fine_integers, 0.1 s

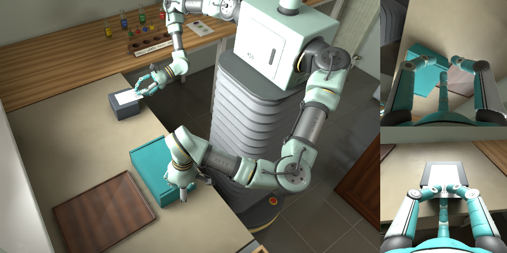R 402 -407 81, 93 -9 -34, -25 -84 -47, 13, tips 0 -13 147, 13 7 147, -14 8 146. L 539 173 170, 0 1 -100, 50 87 1, 35, tips 0 26 147, 22 -13 147, -22 -13 146. Base. Camera 789 549 989, -39 -54 -75, -83 56 2
40192,-40698,8138,-22762,7300,-16299,1277,0,-1280,14686,1262,729,14684,-1362,795,14648,53937,17287,16976,8135,30319,98,3497,0,2559,14681,2183,-1272,14661,-2211,-1288,14600,0,0,0

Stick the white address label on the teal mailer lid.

40183,-40698,8134,-22771,7303,-16290,366,0,-720,14687,759,428,14685,-963,596,14649,53933,17281,16975,8137,30317,89,3515,0,2553,14684,2218,-1279,14704,-2239,-1313,14612,4,-2,1
